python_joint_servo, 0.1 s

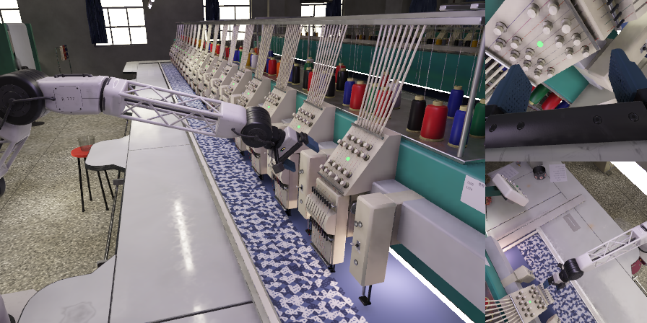R joints 9 22 9 74 20 22 93, 1117 -150 454, 81 0 -59, -52 45 -72, 94. Camera 679 -1104 850, 23 90 -37, 97 -26 -2
arm.servo_j([0.157, 0.380, 0.160, 1.296, 0.341, 0.387, 1.623])
arm.gripper.move(0.094)

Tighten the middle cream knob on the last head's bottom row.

finish()
